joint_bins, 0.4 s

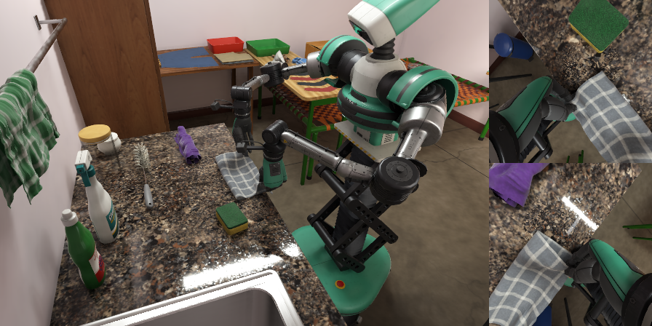R joints 67 45 -65 102 75 -94 142, 475 -115 178, -1 67 -75, 1 -75 -67, 0, tips 14 43 124, 22 49 125, 3 48 126, -13 47 121, -28 49 109. L joints 67 40 -66 101 74 -95 146, 475 83 177, 0 -67 -75, 0 -75 67, 0, tips 16 -44 124, 22 -52 126, 7 -48 125, -13 -47 121, -27 -49 110. Torso joints 295. Base. Camera 789 843 826, -26 -78 -57, -95 32 -1

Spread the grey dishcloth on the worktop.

126 130 128 127 127 130 125 0 128 128 128 128 128 128 128 128 128 128 128 128 128 128 128 126 130 128 128 128 131 126 0 128 128 128 128 128 128 128 128 128 128 128 128 128 128 128 128 128 128 128
